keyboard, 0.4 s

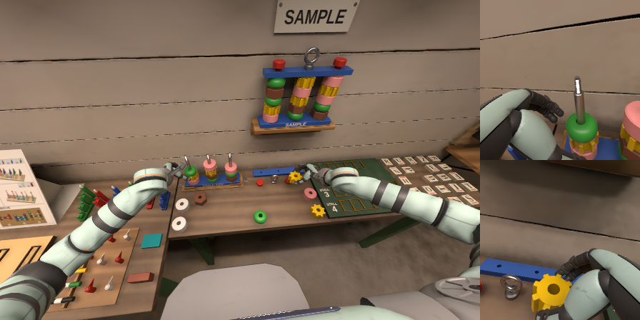R 242 553 408, -56 82 11, 20 0 98, 47, tips 13 10 105, 18 71 106, 3 68 106. L -222 502 387, 42 83 37, 67 -2 -74, 59, tips 13 -3 105, 18 -75 105, 3 -75 105. Base. Head -6 46. Camera 634, 0 74 67, 100 0 0

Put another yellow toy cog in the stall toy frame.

R> a82 r46 s25 e10 x15 L> d23 f48 s50 i1 q4
